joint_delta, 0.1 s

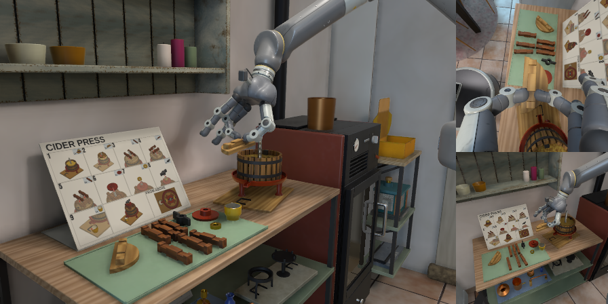R joints 33 47 51 98 -21 54 -11, 615 179 214, -4 51 -86, 99 14 3, 8, tips 0 -18 159, 30 98 175, 0 14 161, -30 98 175. Torso joints 705. Camera -27 891 381, 68 -70 -20, -72 -70 0

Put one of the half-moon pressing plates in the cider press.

R540514504454476592405492t500515490i500497501m500476484r500497501
